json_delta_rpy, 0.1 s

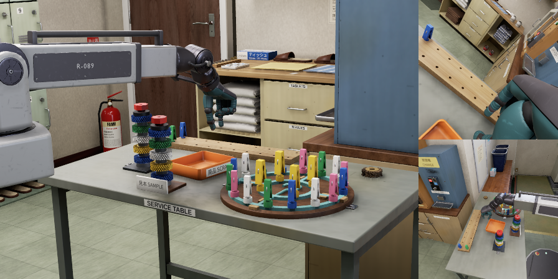R 729 89 121, 0 0 -100, 96 30 0, 11, tips 15 27 122, 15 68 123, 6 36 86, -9 31 78, -18 32 70. Base. Camera -477 -1365 542, 61 75 -24, 77 -63 -3

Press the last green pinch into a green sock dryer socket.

{"arm": {"position": {"x": 1.7, "y": 23.7, "z": 0.1}}}
